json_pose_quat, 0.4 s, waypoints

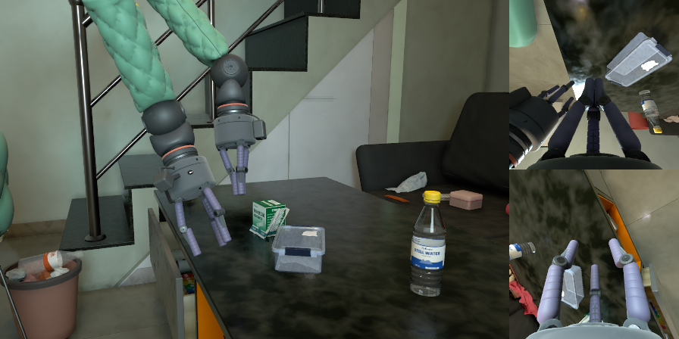R 556 36 551, 38 -37 -85, -91 -33 -27, 54. L 598 174 609, 8 -29 -95, 67 72 -16, 2. Camera 614 -655 807, 2 98 -19, 100 -2 0
{"right": {"position": [0.556, 0.036, 0.551], "rotation": [0.031, 0.767, -0.579, 0.274], "gripper": 0.054}, "left": {"position": [0.598, 0.174, 0.609], "rotation": [0.093, 0.351, 0.924, -0.122], "gripper": 0.002}}

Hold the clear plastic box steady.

{"right": {"position": [0.628, 0.149, 0.546], "rotation": [-0.055, 0.849, -0.360, 0.384]}, "left": {"position": [0.689, 0.199, 0.599], "rotation": [0.121, 0.537, 0.834, 0.024], "gripper": 0.000}}
